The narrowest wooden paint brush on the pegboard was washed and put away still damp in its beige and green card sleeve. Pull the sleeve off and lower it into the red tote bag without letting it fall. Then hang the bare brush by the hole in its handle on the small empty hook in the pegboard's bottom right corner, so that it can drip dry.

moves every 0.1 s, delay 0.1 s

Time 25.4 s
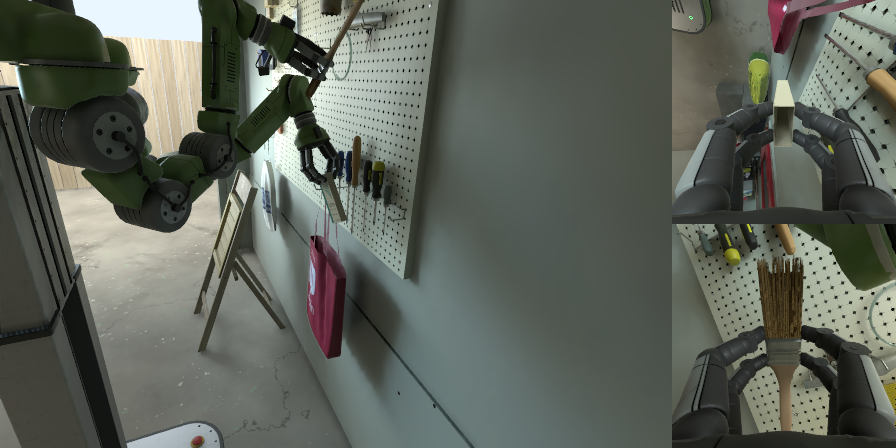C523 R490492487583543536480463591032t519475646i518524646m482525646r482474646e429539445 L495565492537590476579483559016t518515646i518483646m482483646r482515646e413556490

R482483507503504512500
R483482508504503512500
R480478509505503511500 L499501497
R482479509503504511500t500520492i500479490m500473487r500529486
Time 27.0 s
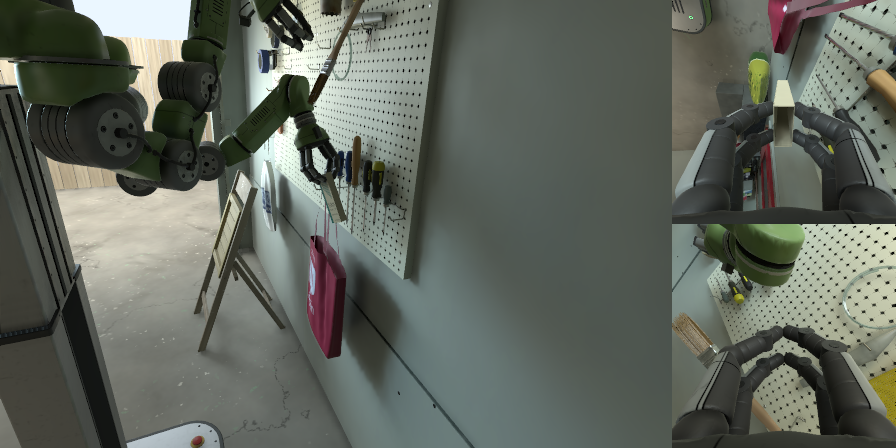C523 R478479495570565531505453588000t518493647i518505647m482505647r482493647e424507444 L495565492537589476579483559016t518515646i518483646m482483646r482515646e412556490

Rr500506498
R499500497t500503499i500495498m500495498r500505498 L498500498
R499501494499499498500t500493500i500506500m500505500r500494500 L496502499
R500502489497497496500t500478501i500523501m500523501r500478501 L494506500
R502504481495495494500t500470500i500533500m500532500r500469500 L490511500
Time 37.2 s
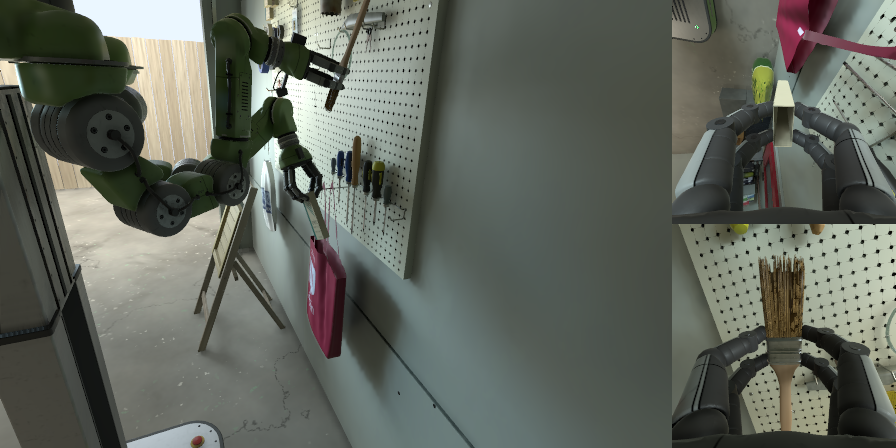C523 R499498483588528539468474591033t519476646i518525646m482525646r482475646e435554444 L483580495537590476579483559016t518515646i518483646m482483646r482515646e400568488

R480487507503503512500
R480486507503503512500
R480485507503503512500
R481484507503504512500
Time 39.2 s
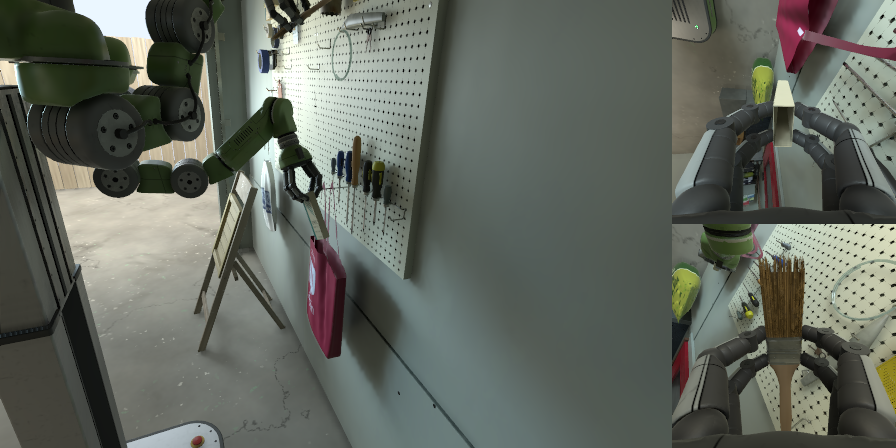C523 R474465502557579524528454584033t519476646i518525646m482525646r482475646e423476441 L483580495537589476579483559016t518515646i518483646m482483646r482515646e400568488

R495491495
R500497493502500498500
R506504490503500495500
R513513483503499492500
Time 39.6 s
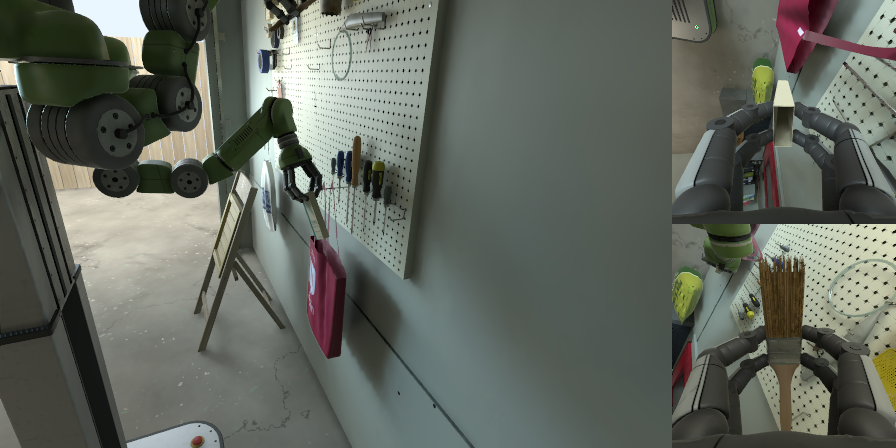C523 R473463500558577526528451583033t519476646i518525646m482525646r482475646e423479440 L482580495537589476579483559016t518515646i518483646m482483646r482515646e400568488

R517520476503498489500
R517528471501497490500
R516533469497496491500
R515536468495494492500
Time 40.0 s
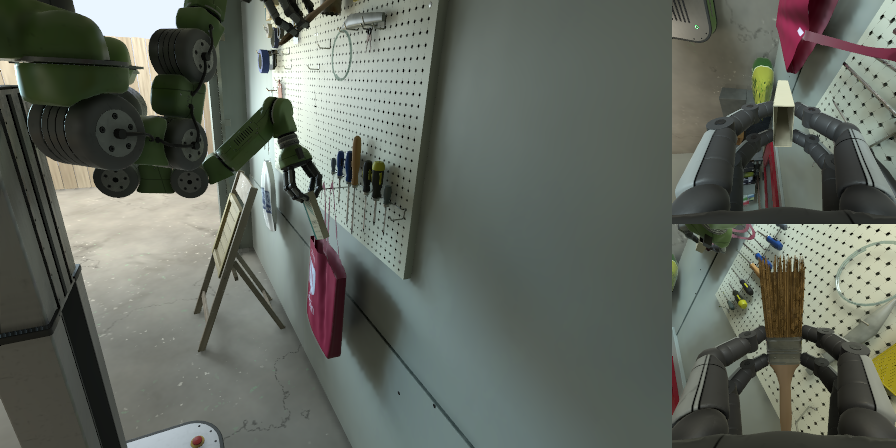C523 R480473490567567530517446582033t519476646i518525646m482525646r482475646e425502437 L483580495537589475579483559016t518515646i518483646m482483646r482515646e400568489

R514538469494494493500
R514539469493494494500
R514539470492493494500
R514541471492493495500
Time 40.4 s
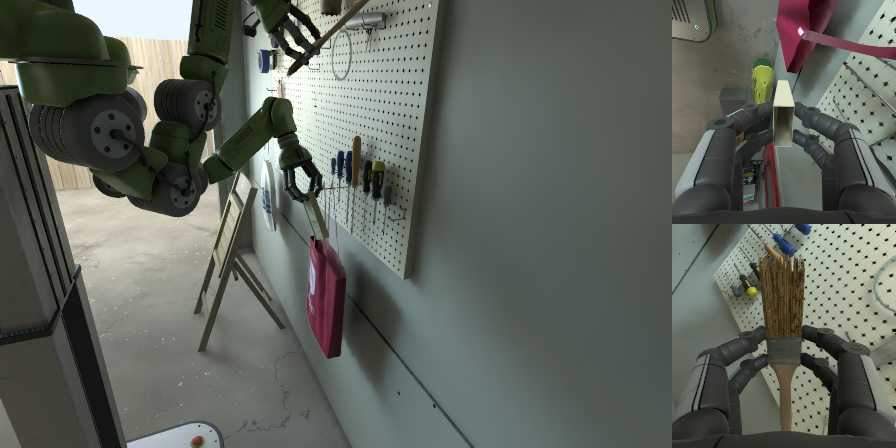C523 R486489477571563532503452588033t519476646i518525646m482525646r482475646e428524430 L483580494537589476579483559016t518515646i518483646m482483646r482515646e400568489

R513543473491493495500
R511544475490492496500t499521492i501469487m501469487r501531487
R508544476489492497500
R507543474489492498500i501469487m501469487r501531487 L502496499502500501500
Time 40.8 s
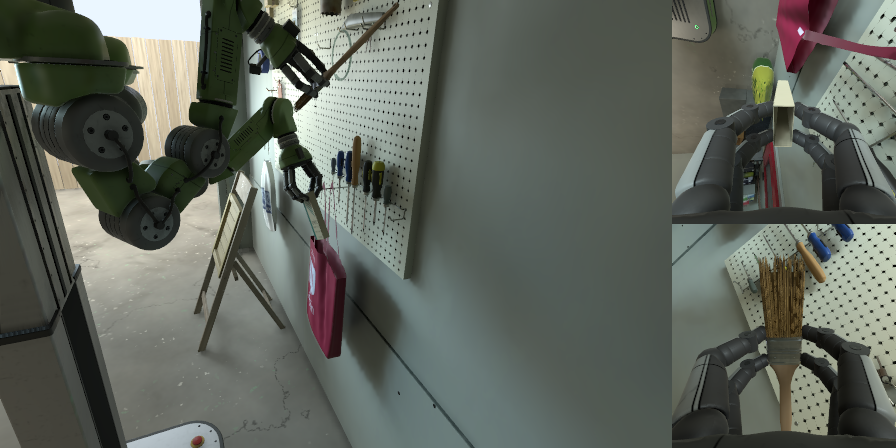C523 R491508466572562533489464593033t519476646i518524646m482525646r482475646e432544424 L483580495537589476579483559016t518515646i518483646m482483646r482515646e400568489

R506542473489491498500i501469487m501469487r501531487 L505492499504501502500
R506542473489491498500i501469487m501469487r501531487 L511487499508502504500
R507543474489492498500i501469487m501468487r501531487 L516482500511503506500
R508544475489492498500i501469487m501468487r501531487 L519478500512503507500
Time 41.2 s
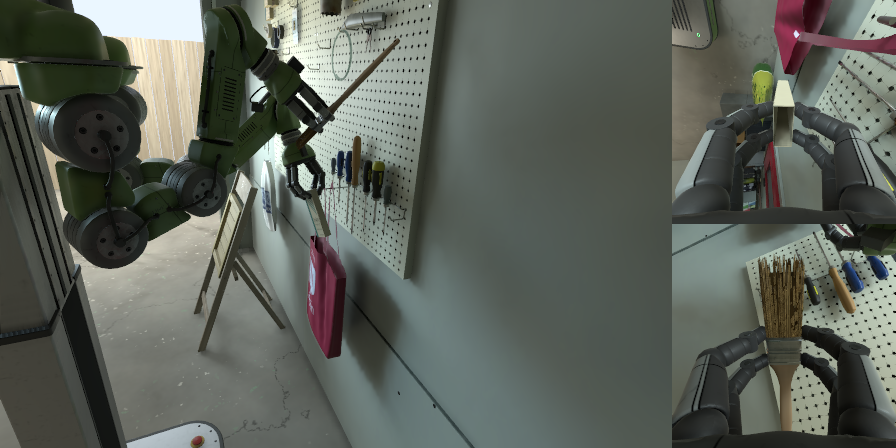C523 R493527455569564532475480595033t519476646i518524646m482525646r482475646e431560413 L486577495533593483581482555016t518515646i518483646m482483646r482515646e406560488

R508544476489492498500i501469487m501468487r501531487 L519477500513503507500t500486494r500482492
R506541477489492499500i501469487m501468487r501531487 L519477500514504507500
R503536479490493501500i501469487m501469487r501531487 L518477500513504507500
R499526484491495505500i501469487m501469487r501531487 L517478500512503507500
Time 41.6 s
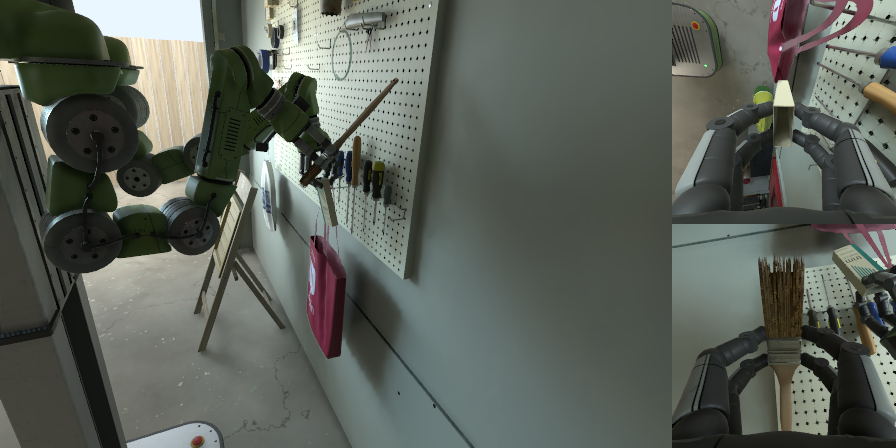C523 R496545444567568530463495593033t519476646i518524646m482525646r482475646e429573404 L495567495522598500586480547016t518515646i518483646m482483646r482515646e417543484

R496517489492497508500i501469487m501468487r501531487 L516479500512503506500
R495509494494499508500i501469487m501468487r501531487 L512484501509502504500
R496504498496500506500i501469487m501468487r501531487 L507490501506501503500
R496500500i501469487m501468487r501531487 L502495501
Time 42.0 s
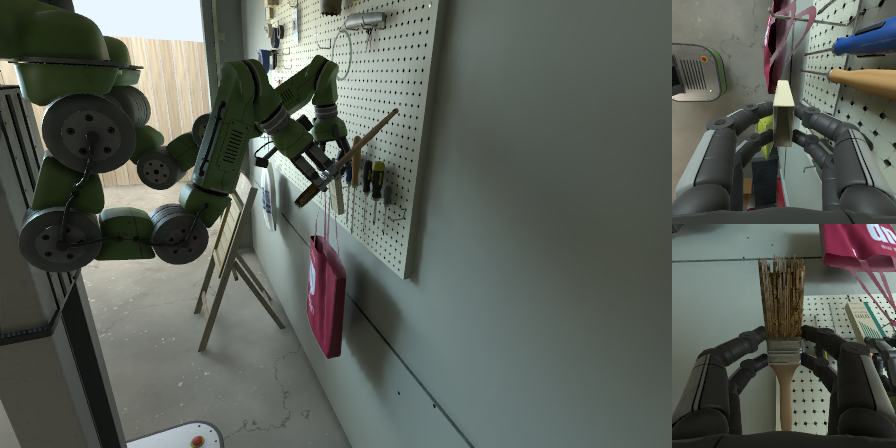C523 R495553440558577526459500591033t519476646i518524646m482525646r482475646e426569401 L502560495514598514589481541016t518515646i518483646m482483646r482515646e424533481

Ri501469487m501468487r501531487
Ri501469487m501468487r501531487
Ri501469487m501468487r501531487
R499499500i501469487m501468487r501531487
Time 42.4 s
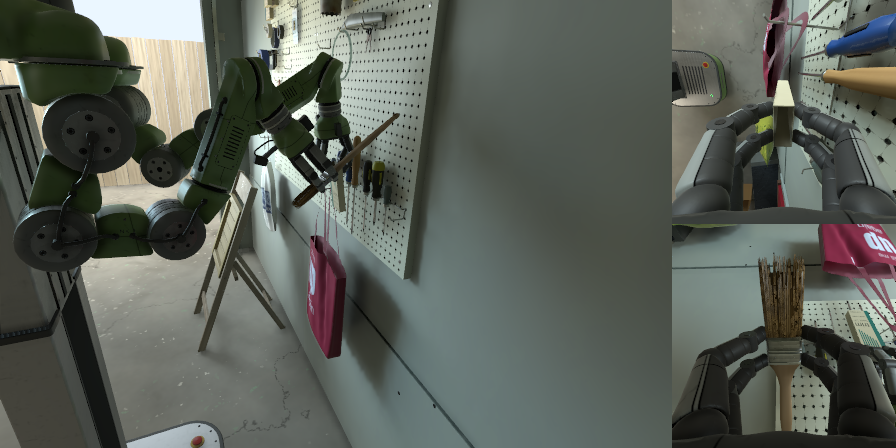C523 R494553440557579525459500591033t519476646i518524646m482525646r482475646e426569401 L502559496514598516590481540016t518515646i518483646m482483646r482515646e424532481

Ri501469487m501468487r501531487
R499501500i501469487m501468487r501531487 L499501499
R498505500i501469487m501468487r501531487e502505501 L499505499e501506500
R498510500i501469487m501468487r501531487e502511501 L498511500e501512500
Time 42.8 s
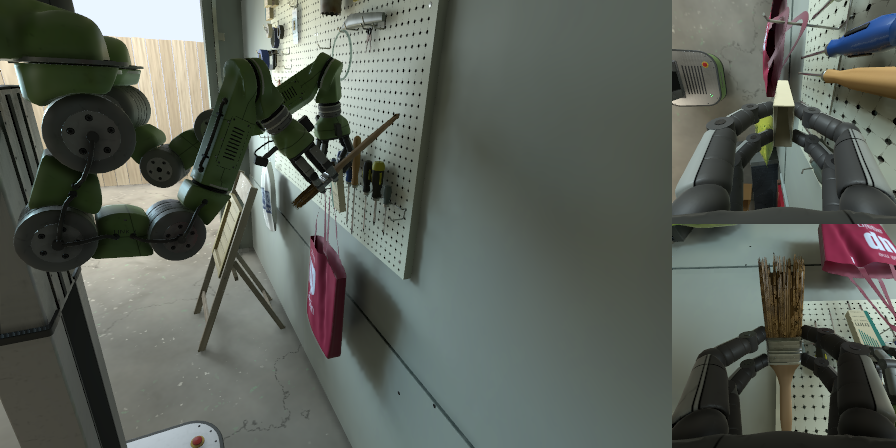C523 R495554440557579525459500591033t519476646i518524646m482525646r482475646e426570401 L502560495514598516589481540016t518515646i518483646m482483646r482515646e424533481

R498516500i501469487m501468487r501531487e502516501 L498516500e501517500
R499521500i501469487m501468487r501531487e502521501 L498521500e501521500
R499525500i501469487m501468487r501531487e501525501 L499525500e500526500
R499525500i501469487m501468487r501531487e501526501 L499526500e501527500
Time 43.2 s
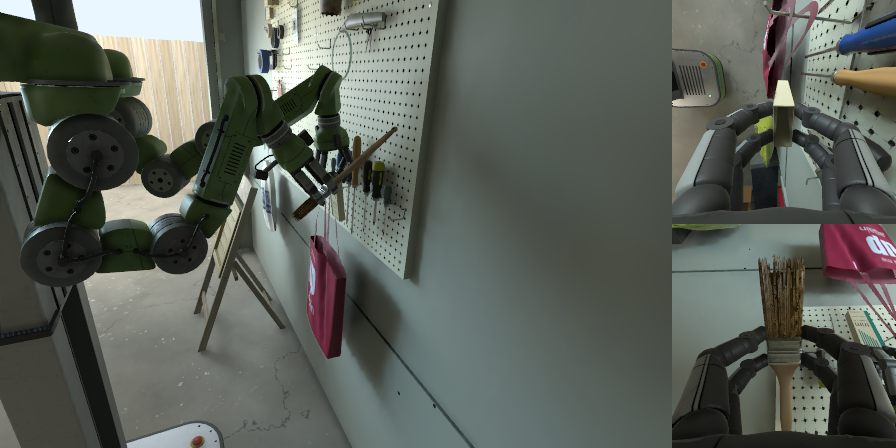C523 R495563440557579525459500591033t519476646i518524646m482525646r482475646e426579401 L502570496514598516589481540016t518515646i518483646m482483646r482515646e424543481

R498524500i501469487m501468487r501531487e501524501 L499524500e501525500
R498522499i501469487m501468487r501531487e501522501 L498521500e500522500
R498520499i501469487m501468487r501531487e501521501 L498520500e500521500
R498520500i501469487m501468487r501531487e502520501 L498520500e501521500
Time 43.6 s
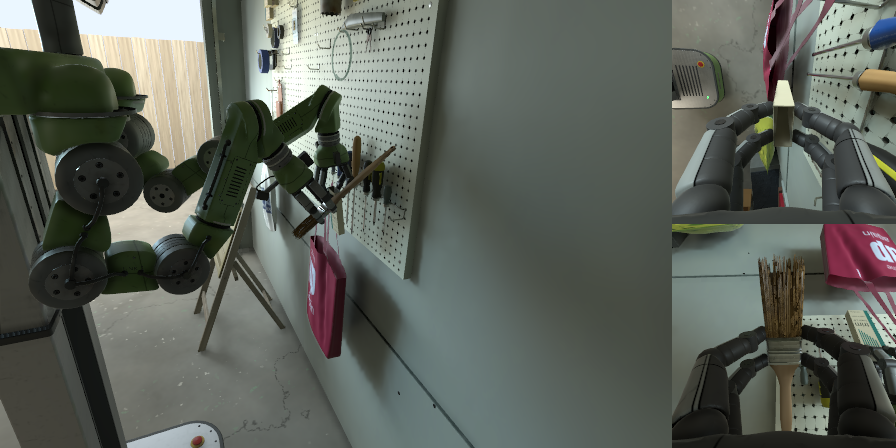C523 R494573440557579525459500591033t519476646i518524646m482525646r482475646e426589401 L502580496514598515589481540016t518515646i518483646m482483646r482515646e424553481

R499520500i501469487m501468487r501531487e501520501 L498521500e501522500
R499520500i501469487m501468487r501531487e501520501 L499520500e501521500
R499519500i501469487m501468487r501531487e501520501 L499519500e501521500
R498519500i501469487m501468487r501531487e502520501 L499519500e501520500
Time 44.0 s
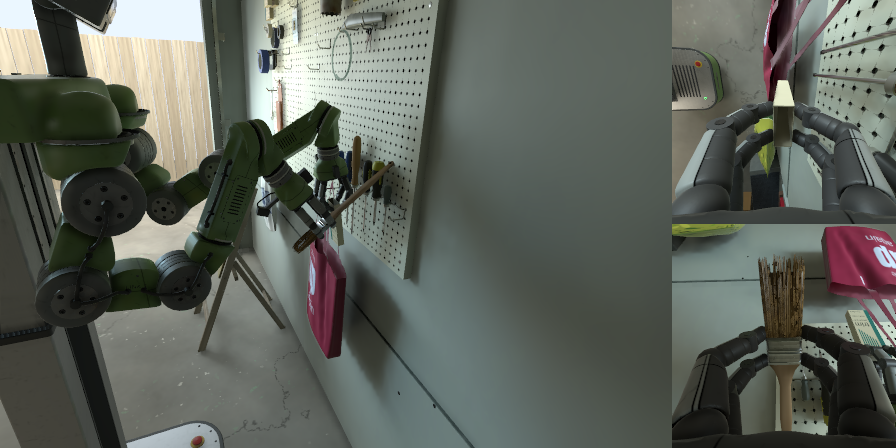C523 R495583440557579525459500591033t519476646i518524646m482525646r482475646e426599401 L502589496514598516589481540016t518515646i518483646m482483646r482515646e424562481

R498519499i501469487m501468487r501531487e501520501 L498519499e501520500
R498519500i501469487m501468487r501531487e501520501 L498519499e501521500
R499519500i501469487m501468487r501531487e501519501 L499519500e501520500
R499519500i501469487m501468487r501531487e501519501 L499519500e501519500
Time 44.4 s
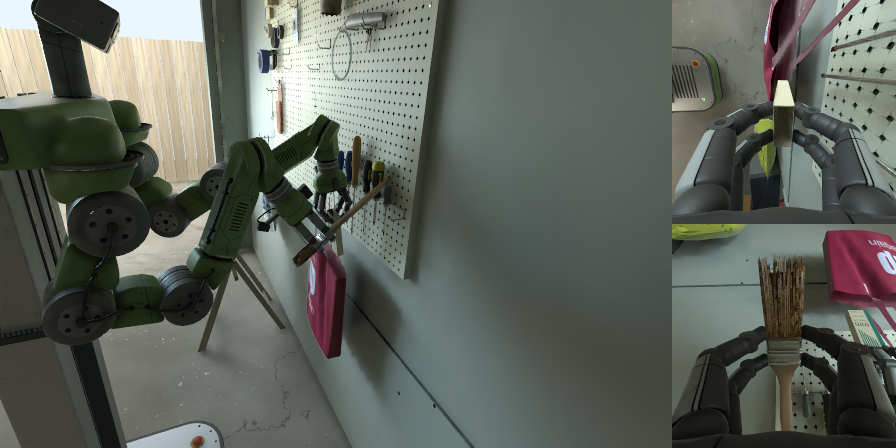C523 R494591440557578525459500591033t519476646i518524646m482525646r482475646e426607401 L502598495514598516589481540016t518515646i518483646m482483646r482515646e424571481

R499517500i501469487m501468487r501531487e501517501 L498517500e501518500
R499512500i501469487m501468487r501531487e502514502 L498513500e502515501
R498506499500500500500i501469487m501468487r501531487e502508502 L499507500e502509501
Ri501469487m501468487r501531487e501502501
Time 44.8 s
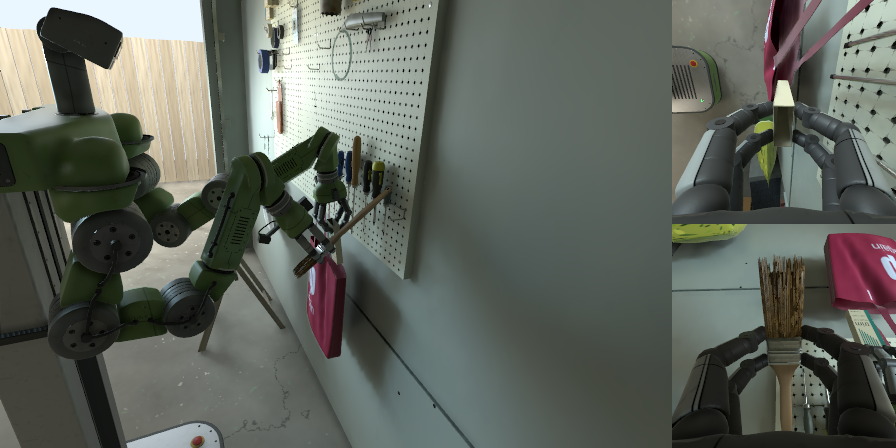C523 R495597440557579525459500591033t519476646i518524646m482525646r482475646e426613401 L502604496514598515590481540016t518515646i518483646m482483646r482515646e424577481

Ri501469487m501468487r501531487e501500501 Le501501501
Ri501469487m501468487r501531487
R499500500i501469487m501468486r501531487
hold
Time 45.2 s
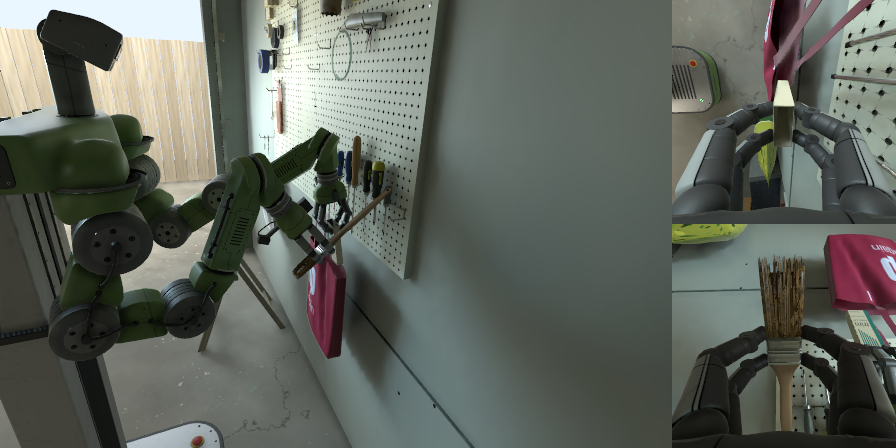C523 R494597440556579525459500591033t519476646i518524646m482525646r482475646e426613401 L502604495514598515589481540016t518515646i518483646m482483646r482515646e424577481

L499501500500501500500
L500504501500502500500
L501510503500503501500
L502517505500503502500
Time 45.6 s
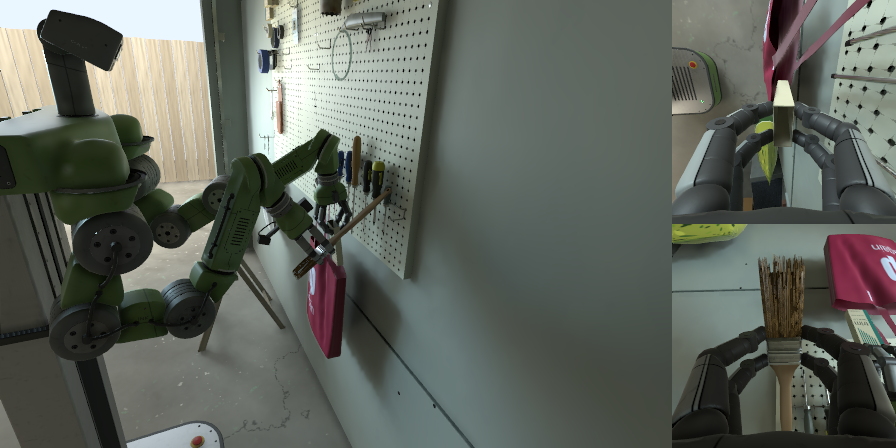C523 R494597440556579525459500591033t519476646i518524646m482525646r482475646e426613401 L503606496513598515591482538016t518515646i518483646m482483646r482515646e425578481

L503523506500503502500
L504526505499501502500
L504525505499496502500
L504521504498488500500
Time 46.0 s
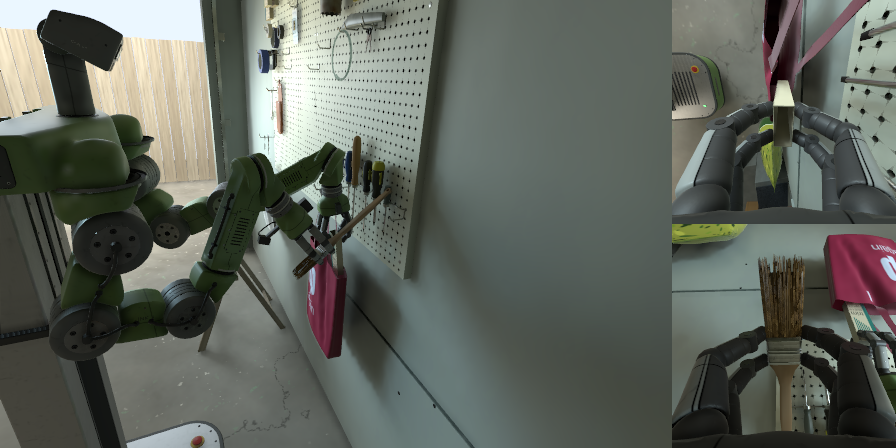C523 R495597440556579525459500591033t519476646i518524646m482525646r482475646e426613401 L505617498510599514591486538016t518515646i518483646m482483646r482515646e427584482

L502517503498480499500
L501513502498474498500
L501510501498470497500
L501509501499468497500
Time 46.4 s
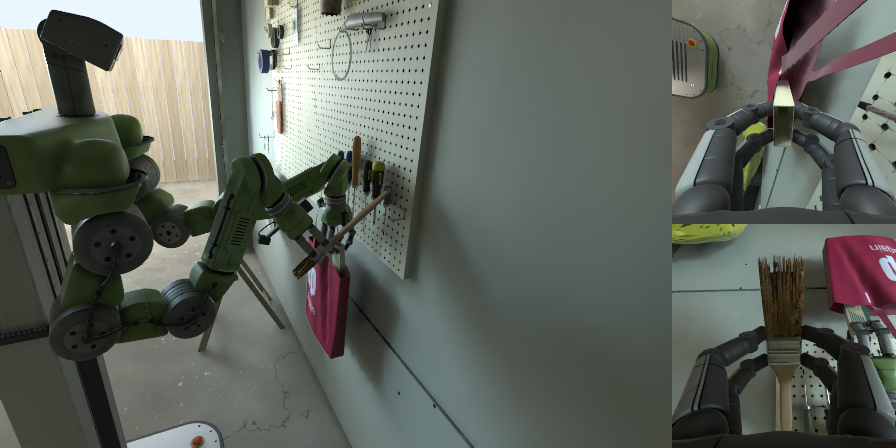C523 R494597440556579525459500591033t519476646i518524646m482525646r482475646e426613401 L506623499507599514571485569016t518515646i518483646m482483646r482515646e430589483

L501509501499468497500
L500509502499468497500e505505501
L500509502500468497500e504503500
L500508502501468497500
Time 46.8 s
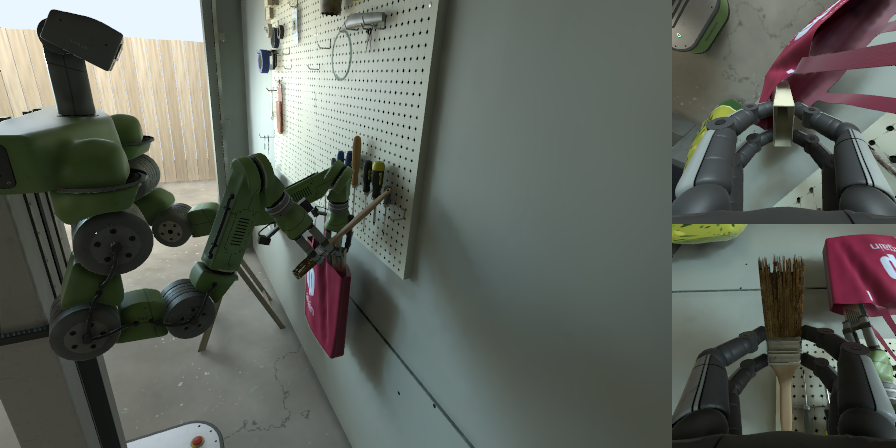C523 R495597440556579525459500591033t519476646i518524646m482525646r482475646e426613401 L507627500503599516530484594016t518515646i518483646m482483646r482515646e432592483

L500509502501469497500
L499509503501470497500e505504501
L498510506502473498500e504501501
L497513510504478500500
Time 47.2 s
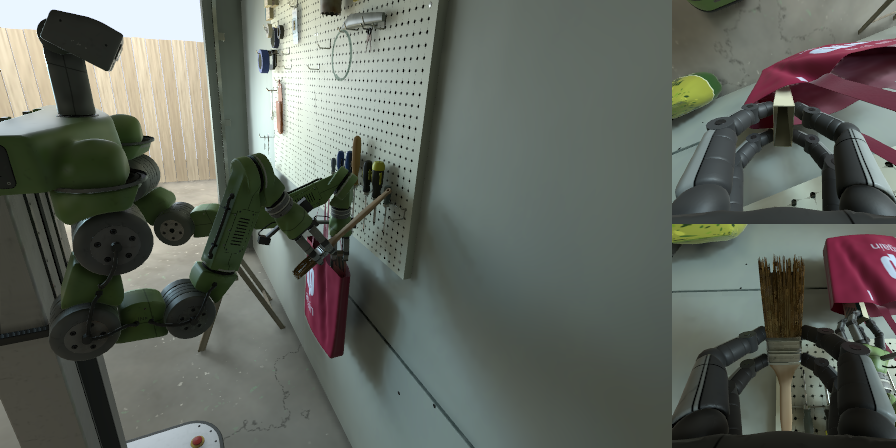C523 R495597440556579525459500591033t519476646i518524646m482525646r482475646e426613401 L507632502500598518486482597016t518515646i518483646m482483646r482515646e434593483

L496515514505483501500
L495514517506488502500
L493513518507492503500
L491512518507495503500
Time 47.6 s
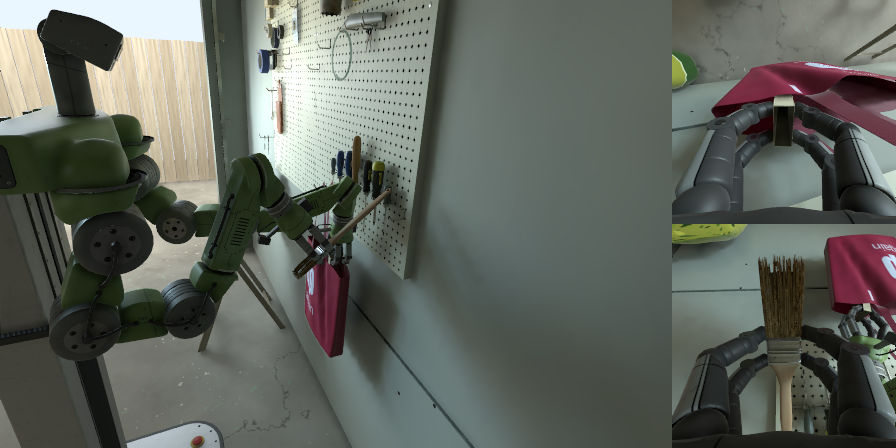C523 R495597440556579525459500591033t519476646i518524646m482525646r482475646e426613401 L505638509492596526468473591016t518515646i518483646m482483646r482515646e435596484

L491513516506497502500
L493518514504497501500
L494522512503497500500
L494524511501498499500
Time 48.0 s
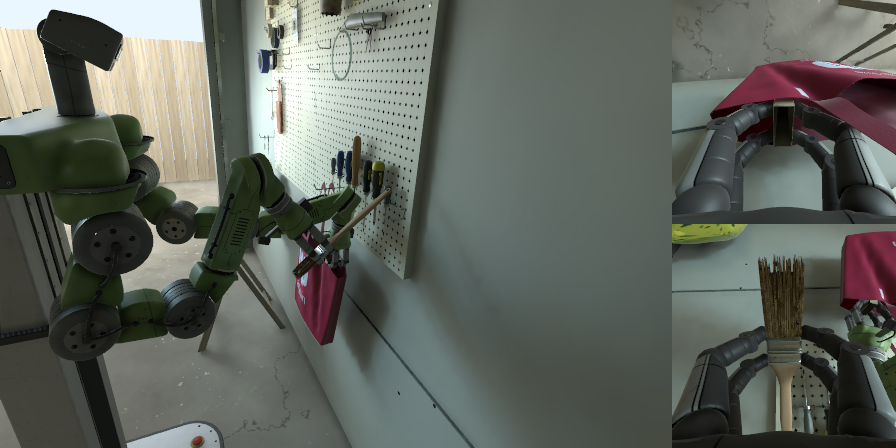C523 R494597440556579525459500591033t519476646i518524646m482525646r482475646e426613401 L503646516489594532464466587016t518515646i518483646m482483646r482515646e434601486

L494525509500497498500
L495524509500494497500
L495519508501489496500
L495511507501482494500
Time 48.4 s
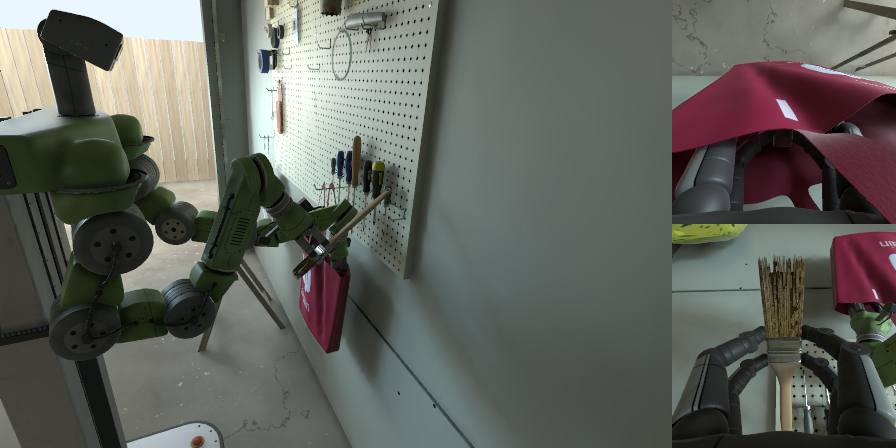C523 R494597440556579525459500591033t519476646i518524646m482525646r482475646e426613401 L501656520490594531454467583016t518515646i518483646m482483646r482515646e432608488

L495506507502476492500
L496503506502472490500
L496502506502470490500
L495501507502469490500
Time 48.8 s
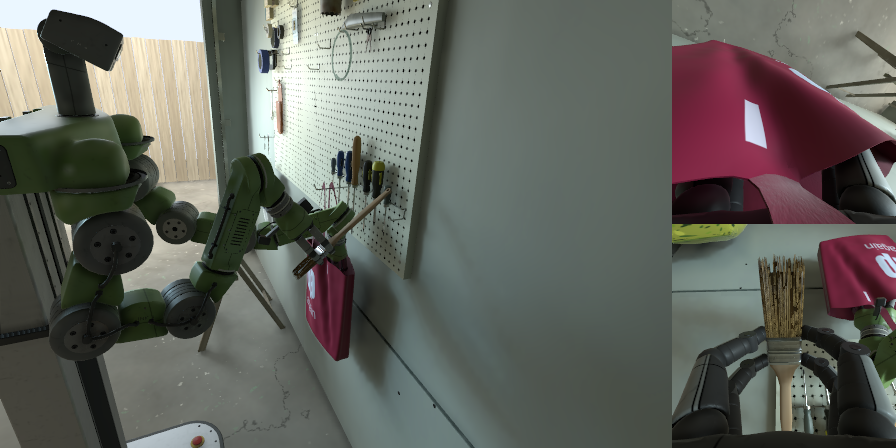C523 R494597440556579525459500591033t519476646i518524646m482525646r482475646e426613401 L500659523490595529422474557016t518515646i518483646m482483646r482515646e431611490

L495501507503469490500
L496501505503470490500
L497500505503470491500
L497499505502469491500
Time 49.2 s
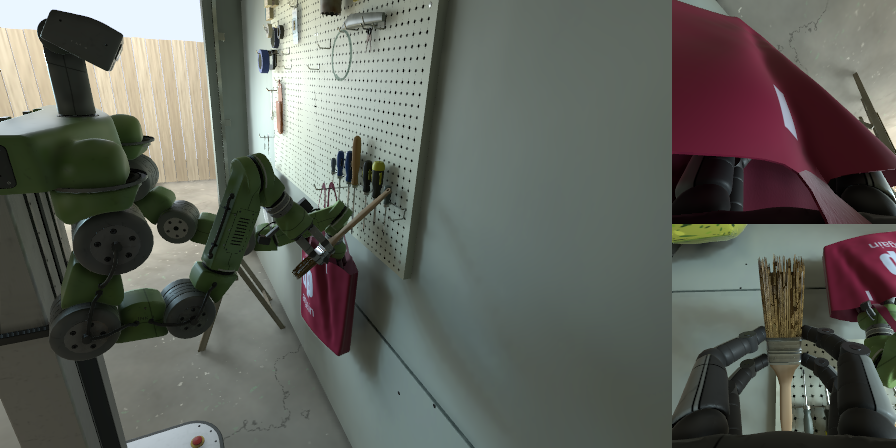C523 R494597440556579525459500591033t519476646i518524646m482525646r482475646e426613401 L499659525491596528402486514016t518515646i518483646m482483646r482515646e431614491

Ri501469486m501468486r501531486 L496499505502470491500
Ri501469486m501468486r501531486 L497498505503470491500
Ri501469486m501468486r501531486 L497499504503470491500
Ri501469487m501468486r501531487 L498498504503471491500
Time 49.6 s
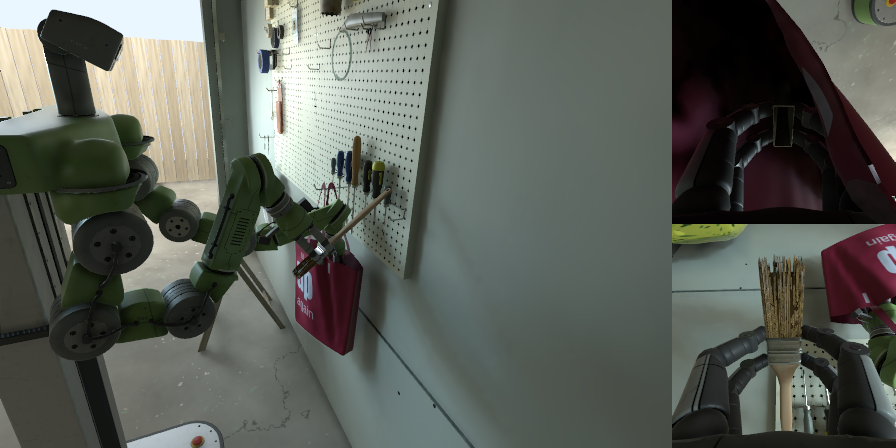C523 R494597440556579525459500591033t519476646i518524646m482525646r482475646e426613401 L498659528491596527405500469016t518515646i518483646m482483646r482515646e430615492

L497499503502475493500
L497498502501482495500
L498499502501490497500
L499499501501496498500
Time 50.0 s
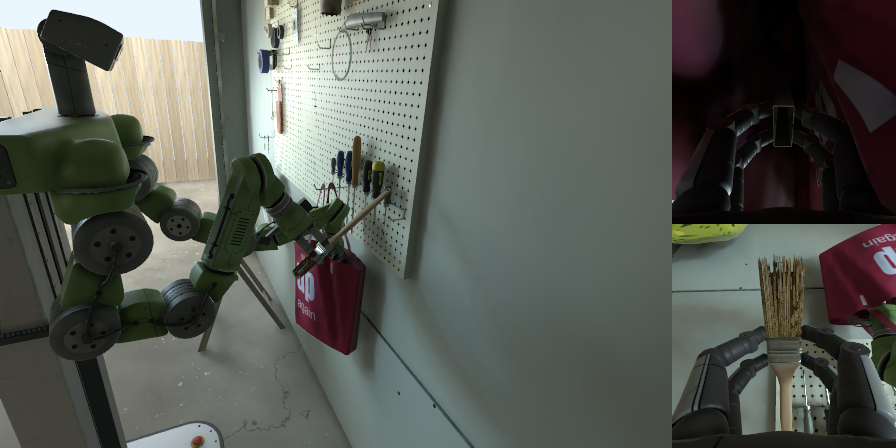C523 R494597440556579525459500591033t519476646i518524646m482525646r482475646e426613401 L498659529491596526418508444016t518515646i518483646m482483646r482515646e430616493

hold
L499499499500500500500
hold
hold
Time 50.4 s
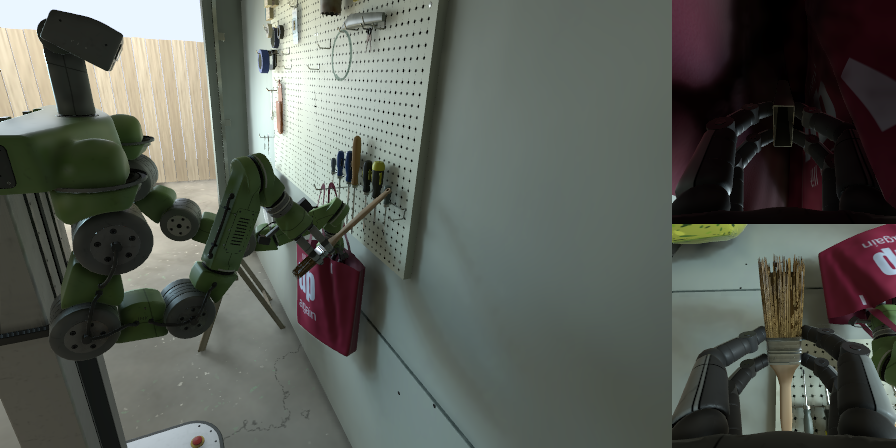C523 R494597440556579525459500591033t519476646i518524646m482525646r482475646e426613401 L498659529492596526418509443016t518515646i518483646m482483646r482515646e430616493

hold
hold
hold
hold
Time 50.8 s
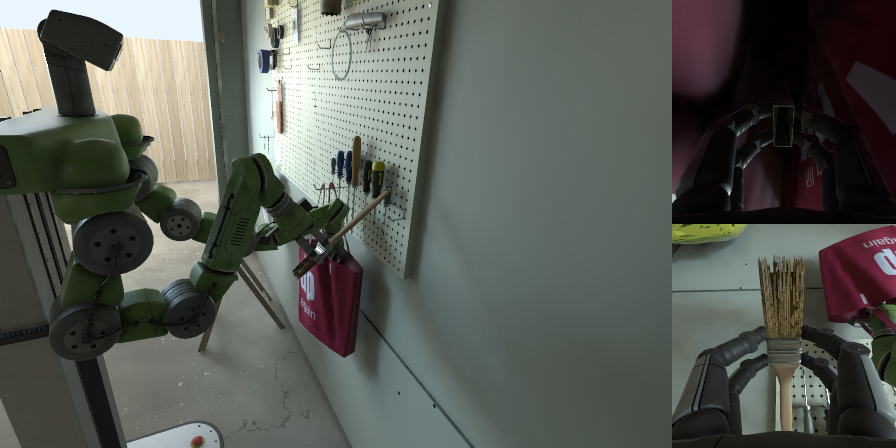C523 R494597440556579525459500591033t519476646i518524646m482525646r482475646e426613401 L498659529492596526418509443016t518515646i518483646m482483646r482515646e430616493

hold
hold
L498502500
L498507500
L498514501500501500500
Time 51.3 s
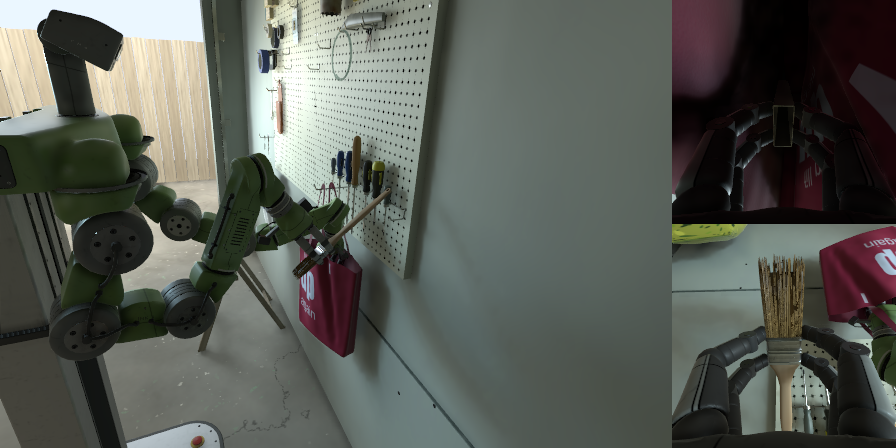C523 R494597440556579525459500591033t519476646i518524646m482525646r482475646e426613401 L498660529492596527418509443016t518515646i518483646m482483646r482515646e430616493

L498519501501502501500
L499522500501502501500
L499523499500503501500
L499524497500505501500
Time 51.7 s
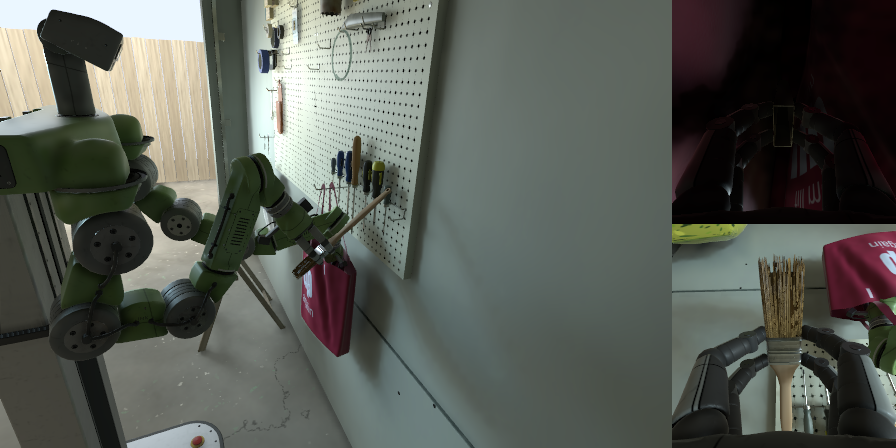C523 R494597440556579525459500591033t519476646i518524646m482525646r482475646e426613401 L498669529491596527417508445016t518515646i518483646m482483646r482515646e429619493

L500525495500506501500
L501525494500506501500
L501524493499506501500
L501522493498505500500
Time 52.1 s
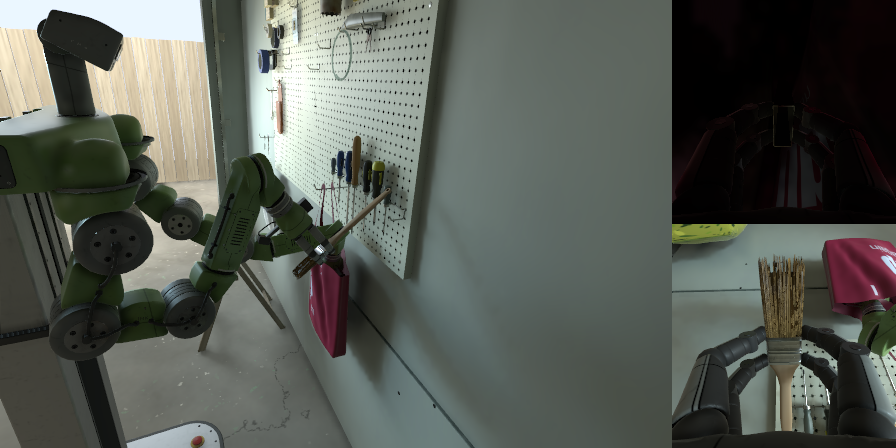C523 R494597440556579525459500591033t519476646i518524646m482525646r482475646e426613401 L498680527491596528412505453016t518515646i518483646m482483646r482515646e429620492

L502521494498504500500
L502520494498504500500
L502519494498504499500
L501519494498503499500
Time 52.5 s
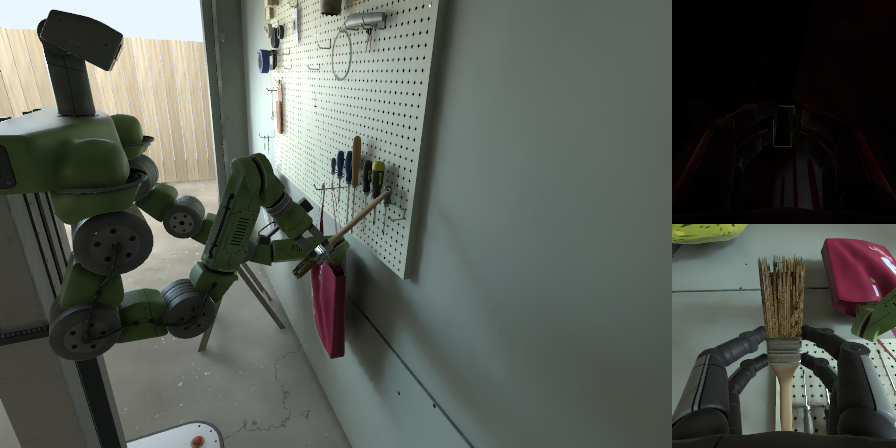C523 R494597440556579525459500591033t519476646i518524646m482525646r482475646e426613401 L499689525492596525409503458016t518515646i518483646m482483646r482515646e429620491

Ri501469486m501468486r501531487 L501517495499503499500
L501513496499502500500
L500508497499501500500t500487494i500519492
Lt500493496i500512495m500512495r500489495
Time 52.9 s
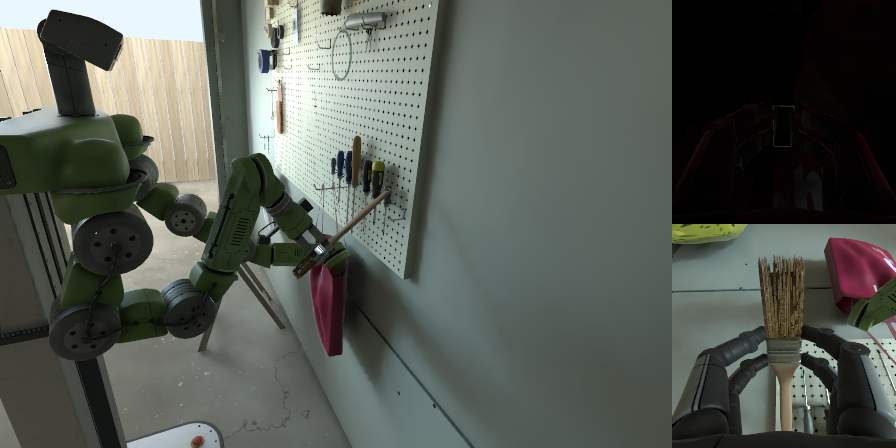C523 R494597440556579525459500591033t519476646i518524646m482525646r482475646e426613401 L500696523493597524408503461016t518515646i518483646m482483646r482515646e431618491

Lt500505499i500498499m500498499r500503499
L499499500t500513501i500489501m500489501r500513501
Lt500513501i500487501m500487501r500514501
Li500489501
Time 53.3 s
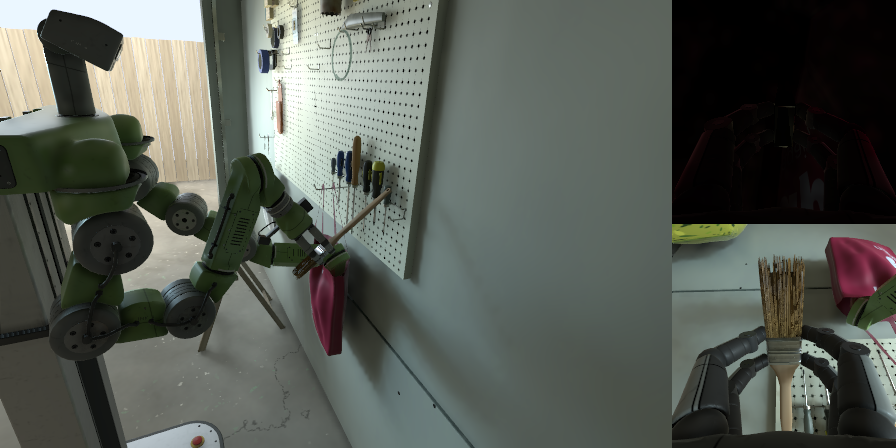C523 R494597440556579525459500591033t519476646i518524646m482525646r482475646e426613401 L500697522493597523408503461030t518524646i518478646m482478646r482522646e431618491

Lt500503500i500495500m500496500r500505500
Lr500501500
hold
hold
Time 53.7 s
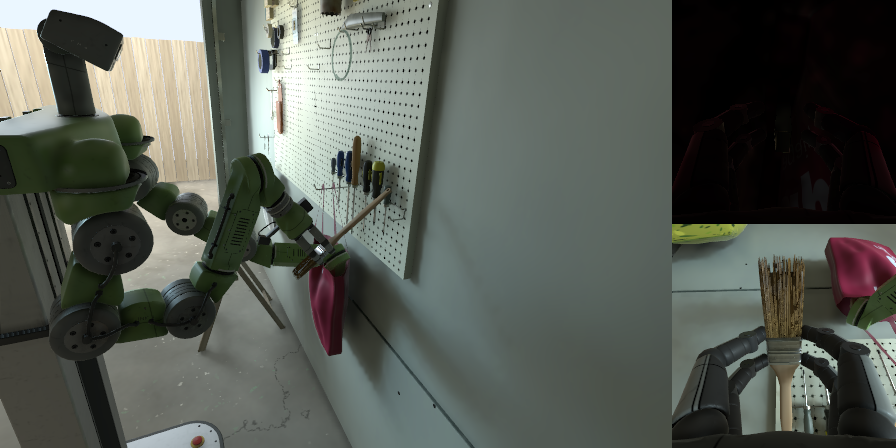C523 R494597440556579525459500591033t519476646i518524646m482525646r482475646e426613401 L500697522493597523408503461043t518529647i518471646m482471647r482529647e431618491

hold
L498493501
L497486503501498500500
L495477506502496500500
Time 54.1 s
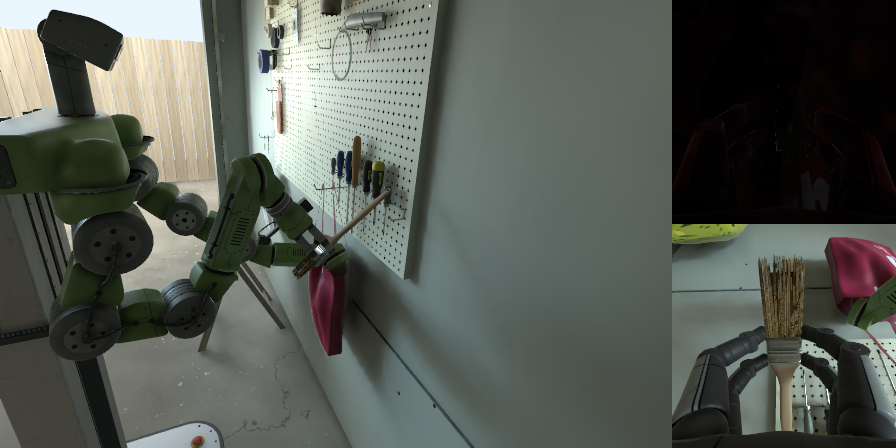C523 R495597440556579525459500591033t519476646i518524646m482525646r482475646e426613401 L500695523493597524408503461043t518529647i518471646m482471647r482529647e430619491

L494468508503496500500
L494462509503495499500
L494460509503494499500
L495458508502495500500
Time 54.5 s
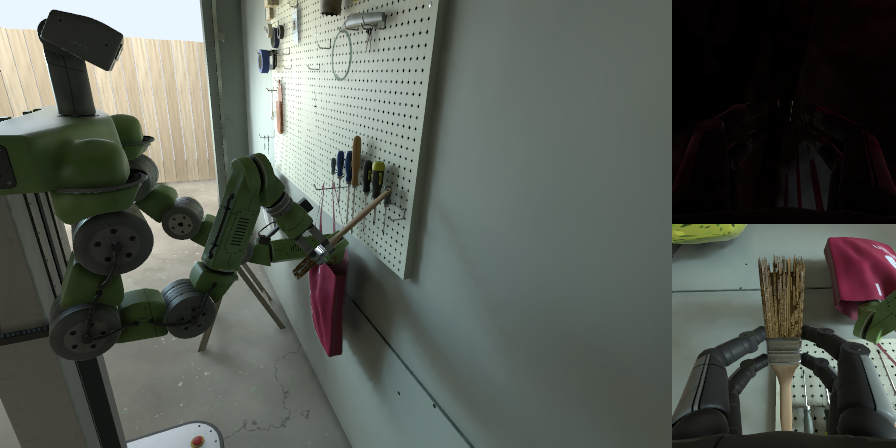C523 R494597440556579525459500591033t519476646i518524646m482525646r482475646e426613401 L498682527493596527411506455043t518529647i518471646m482471647r482529647e427621492

L496457506501498501500
L498457501500504503500
L500459497500511505500
L501466495499519507500
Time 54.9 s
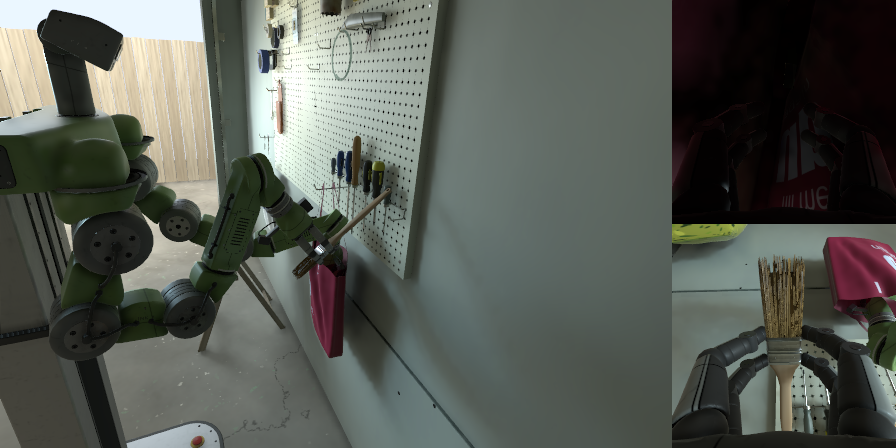C523 R494597440556579525459500591033t519476646i518524646m482525646r482475646e426613401 L497664529492596528410505457043t518529647i518471646m482471647r482529647e429617492

L502475494499524508500
L502484494498527509500
L502489494497529510500
L502491495497529510500
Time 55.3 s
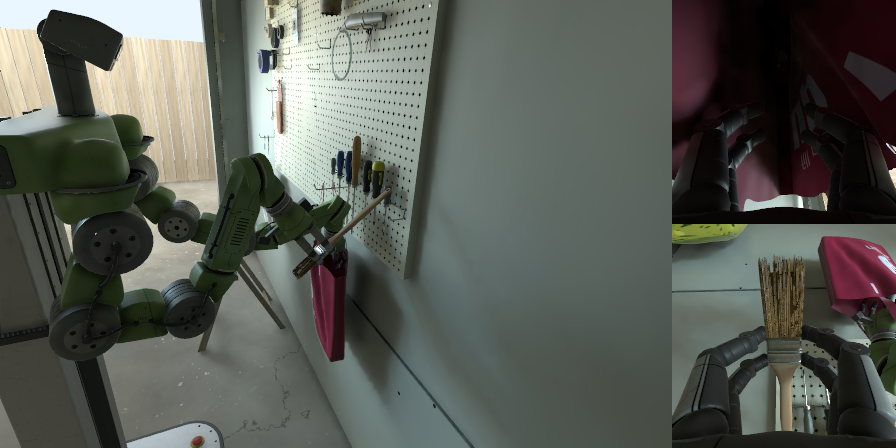C523 R494597440556579525459500591033t519476646i518524646m482525646r482475646e426613401 L498654526491595530400491498043t518529647i518471646m482471647r482529647e431613491

L502491494497530510500
L501490494497530510500
L502489493497530510500
L503486490497529510500
